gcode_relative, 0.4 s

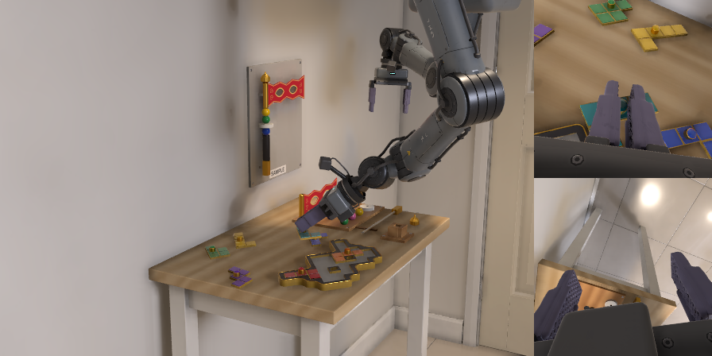R 364 -478 1006, 2 8 -100, -85 -53 -6, 94. L 286 209 837, 76 23 -61, 29 -96 0, 12. Base. Camera -472 1593 1333, 51 -83 -24, -85 -52 -1

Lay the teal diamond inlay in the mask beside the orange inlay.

T2 G91 G1 X-53.8 Y-51.8 Z-8.4 A0.0 B0.0 C0.9 S0.3
